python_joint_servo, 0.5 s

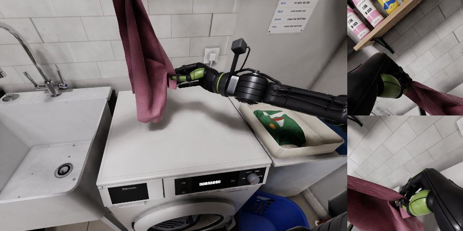R joints 88 74 -83 125 35 -26 141, 517 -167 1090, 38 90 -21, 92 -39 -1, 0, tips 15 41 123, 21 56 124, 4 57 125, -12 53 121, -28 55 110. L joints 114 7 -54 81 51 -90 47, 521 -53 1325, 50 -17 -85, -80 26 -53, 0, tips 13 -40 125, 21 -51 126, 4 -50 126, -13 -47 122, -28 -49 110. Torso joints 342. Base. Head -18 42. Camera 102 -28 1318, 71 -23 -67, -31 -95 0
right.servo_j([1.535, 1.292, -1.457, 2.189, 0.616, -0.452, 2.456])
right.gripper.move(0.000)
right.move_thumb(0.015, 0.041, 0.123)
right.move_index(0.021, 0.056, 0.124)
right.move_middle(0.004, 0.057, 0.125)
right.move_ring(-0.012, 0.053, 0.121)
right.move_little(-0.028, 0.055, 0.110)
left.servo_j([1.995, 0.129, -0.936, 1.409, 0.890, -1.572, 0.826])
left.gripper.move(0.000)
left.move_thumb(0.013, -0.040, 0.125)
left.move_index(0.021, -0.051, 0.126)
left.move_middle(0.004, -0.050, 0.126)
left.move_ring(-0.013, -0.047, 0.122)
left.move_little(-0.028, -0.049, 0.110)
torso.move(0.342)
base.move(0.000, 0.000, 0.000)
head.move(-0.315, 0.732)

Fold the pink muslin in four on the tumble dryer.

right.servo_j([1.536, 1.293, -1.458, 2.189, 0.617, -0.453, 2.455])
right.gripper.move(0.012)
right.move_thumb(0.015, 0.033, 0.125)
right.move_index(0.021, 0.060, 0.126)
right.move_middle(0.004, 0.061, 0.126)
right.move_ring(-0.012, 0.061, 0.121)
right.move_little(-0.028, 0.062, 0.110)
left.move_thumb(0.016, -0.058, 0.118)
left.move_index(0.021, -0.041, 0.122)
left.move_middle(0.005, -0.044, 0.123)
